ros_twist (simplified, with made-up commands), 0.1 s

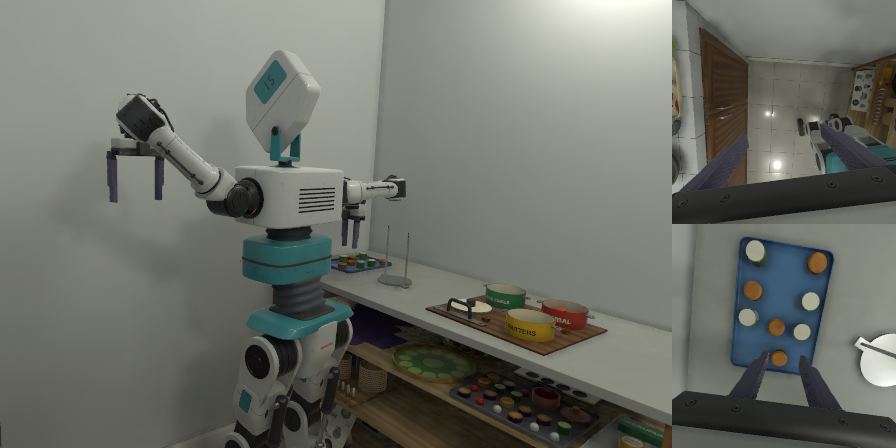R 265 -660 111, 0 0 -100, -99 16 0, 53. L 330 340 362, 0 0 -100, 0 -100 0, 128. Base. Camera -964 1117 527, 59 -80 -15, -80 -60 6

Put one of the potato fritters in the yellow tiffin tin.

right_twist: {linear: {x: 0.043, y: 0.092, z: -0.119}, angular: {x: -0.01, y: 0.01, z: 0.05}}
right_gripper: {position: 0.053}
left_twist: {linear: {x: 0.000, y: 0.000, z: 0.000}, angular: {x: 0.00, y: 0.00, z: 0.00}}
left_gripper: {position: 0.128}
cmd_vel: {linear: {x: 0.000, y: 0.000}, angular: {z: 0.00}}
